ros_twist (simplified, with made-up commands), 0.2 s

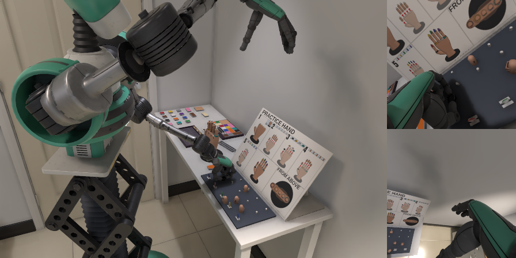R 491 13 630, 0 0 -100, 100 0 0, 96, tips 15 -12 123, 21 106 124, 4 106 125, -13 107 122, -28 104 102. L 423 225 16, -1 0 -100, -91 -42 0, 8, tips 18 -31 106, 18 -64 107, 7 -44 65, -10 -40 58, -21 -39 53. Base. Camera 336 -772 792, -4 88 -47, 100 5 1

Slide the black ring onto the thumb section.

right_twist: {linear: {x: 0.000, y: 0.000, z: 0.000}, angular: {x: 0.00, y: 0.00, z: 0.00}}
right_gripper: {position: 0.096}
right_thumb: {thumb_x: 0.000, thumb_y: 0.000, thumb_z: 0.000}
right_index: {index_x: 0.000, index_y: 0.000, index_z: 0.000}
right_middle: {middle_x: 0.000, middle_y: 0.000, middle_z: 0.000}
right_ring: {ring_x: 0.000, ring_y: 0.000, ring_z: 0.000}
right_little: {little_x: 0.000, little_y: 0.000, little_z: 0.000}
left_twist: {linear: {x: 0.000, y: 0.000, z: 0.000}, angular: {x: 0.00, y: 0.00, z: 0.00}}
left_gripper: {position: 0.000}
left_thumb: {thumb_x: 0.000, thumb_y: 0.000, thumb_z: 0.000}
left_index: {index_x: 0.000, index_y: 0.000, index_z: 0.000}
left_middle: {middle_x: 0.000, middle_y: -0.003, middle_z: -0.005}
left_ring: {ring_x: 0.000, ring_y: 0.000, ring_z: 0.000}
left_little: {little_x: -0.002, little_y: -0.005, little_z: -0.008}
cmd_vel: {linear: {x: 0.000, y: 0.000}, angular: {z: 0.00}}
